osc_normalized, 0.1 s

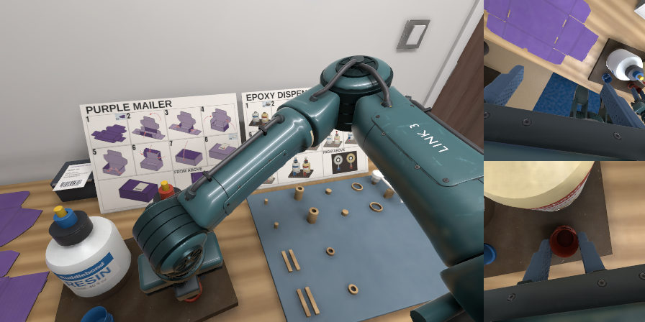R 326 2 81, 26 1 -97, 5 -100 0, 38. L 412 442 423, 0 0 -100, 16 -99 0, 110. Base. Head -19 36. Camera 112 -28 487, 76 -26 -59, -32 -95 0

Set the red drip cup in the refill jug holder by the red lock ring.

[-0.001, 0.007, -0.013, -0.006, 0.002, 0.000, 0.40, 0.000, 0.000, 0.000, 0.000, 0.000, 0.000, -1.00, 0.000, 0.000, 0.000, 0.000, 0.000]
